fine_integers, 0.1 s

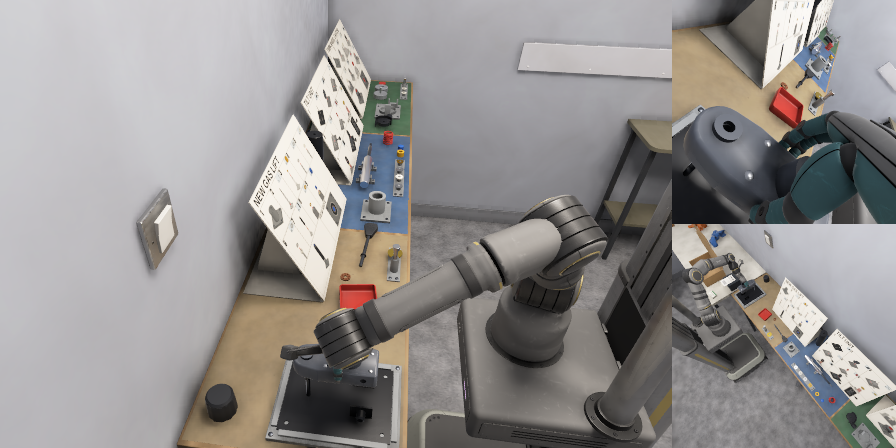R 411 165 128, 4 0 -100, -5 -100 0, 52, tips 10 7 105, 20 71 106, 5 72 105. Base. Camera 354 669 807, 10 -79 -61, -99 -14 1
41074,16484,12789,-31363,743,-670,5212,1043,710,10451,2000,7144,10553,535,7222,10524,0,0,0

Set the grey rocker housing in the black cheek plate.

41004,16473,12354,-31354,734,-678,3715,1254,3483,9968,1886,5689,10427,532,5822,10314,2,-7,-1
